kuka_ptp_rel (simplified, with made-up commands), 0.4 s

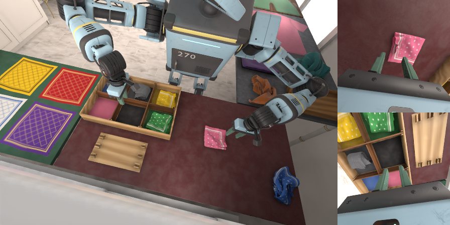R joints 144 59 -122 121 101 -78 -33, 418 -289 202, 1 1 -100, 100 -1 1, 29. L joints 78 65 -66 122 80 -82 -123, 404 276 88, 1 -17 -98, 6 -98 17, 46. Torso joints 444. Base. Camera 785 -43 793, -51 -4 -86, -22 97 9

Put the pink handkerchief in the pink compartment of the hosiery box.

L: PTP_REL {A1 -0.62, A2 -2.55, A3 -2.09, A4 0.85, A5 -4.43, A6 -2.01, A7 2.78}
L: GRIP(49.0)
